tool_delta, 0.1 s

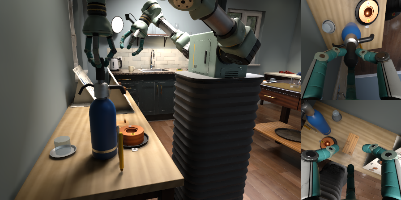R -109 -9 942, -49 82 -30, -19 23 95, 60, tips 0 -38 146, 33 19 147, -33 19 147. L -173 44 635, -1 100 -1, 83 1 56, 23, tips 0 20 146, 17 -9 146, -18 -9 146. Base. Camera 391, 0 26 97, 100 -1 0

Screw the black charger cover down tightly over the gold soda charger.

R500500500500500500499t500501500i500500500m500500500 L500500500499499500486t500496498i495504498m506503498 B500500500
